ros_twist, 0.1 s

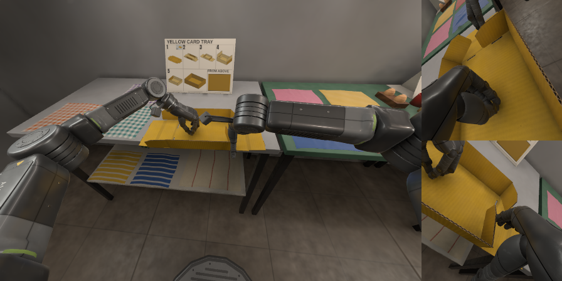R 526 -27 892, 0 0 -100, 100 5 0, 96, tips 15 -12 123, 21 105 124, 4 107 126, -12 107 122, -28 103 103. L 607 151 857, 1 -1 -100, -20 98 -1, 0, tips 14 -42 123, 21 -50 125, 4 -49 124, -12 -51 122, -27 -53 109. Base. Head 6 36. Camera 159 10 1267, 70 9 -71, 10 -99 -2

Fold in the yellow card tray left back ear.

right_twist: {linear: {x: -0.026, y: 0.064, z: -0.007}, angular: {x: 0.00, y: 0.00, z: 0.00}}
right_gripper: {position: 0.096}
right_thumb: {thumb_x: 0.000, thumb_y: 0.000, thumb_z: 0.000}
right_index: {index_x: 0.000, index_y: 0.000, index_z: 0.000}
right_middle: {middle_x: 0.000, middle_y: 0.000, middle_z: 0.000}
right_ring: {ring_x: 0.000, ring_y: 0.000, ring_z: 0.000}
right_little: {little_x: 0.000, little_y: 0.000, little_z: 0.000}
left_twist: {linear: {x: 0.002, y: 0.003, z: -0.002}, angular: {x: 0.00, y: 0.00, z: 0.00}}
left_gripper: {position: 0.000}
left_thumb: {thumb_x: 0.000, thumb_y: 0.000, thumb_z: 0.000}
left_index: {index_x: 0.000, index_y: 0.000, index_z: 0.000}
left_middle: {middle_x: 0.000, middle_y: 0.000, middle_z: 0.000}
left_ring: {ring_x: 0.000, ring_y: 0.000, ring_z: 0.000}
left_little: {little_x: 0.000, little_y: 0.000, little_z: 0.000}
cmd_vel: {linear: {x: 0.000, y: 0.000}, angular: {z: 0.00}}
head: {pan: 0.00, tilt: 0.00}
